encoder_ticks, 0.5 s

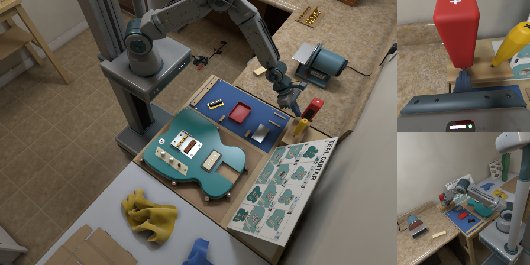R joints -35 54 -24 87 18 0 10, 766 190 106, 71 -1 -71, -1 -100 0, 0. Torso joints 608. Base. Camera 747 -555 988, -28 41 -87, 82 58 1
1649,2664,1772,3041,2249,2047,2165,0,608,0,0,2048

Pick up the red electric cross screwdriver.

1653,2635,1774,3037,2242,2114,2158,40,608,0,0,2048
